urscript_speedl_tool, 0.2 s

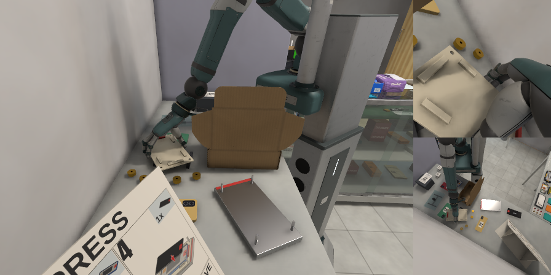R -136 425 665, -5 100 3, -89 -3 -46, 96, tips 13 -20 119, 22 108 121, 3 109 121. Base. Camera 452, 0 49 87, 100 -1 0

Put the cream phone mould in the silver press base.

speedl(in_tool([-0.001, 0.003, -0.020, 0.00, 0.00, 0.00]), a=5)
rq_move(0)
set_thumb([0.000, 0.000, 0.000])
set_index([0.000, 0.000, 0.000])
set_middle([0.000, 0.000, 0.000])
set_base([0.000, 0.000, 0.00])
